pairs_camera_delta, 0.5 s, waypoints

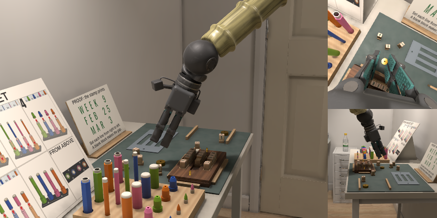R -3 71 1072, -41 86 31, 17 -26 95, 24. Camera 1236, -3 -96 -27

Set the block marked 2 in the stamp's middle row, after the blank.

position x=-42 y=-5 z=+25 rotation rx=+1.4 ry=+48.8 rz=+12.8
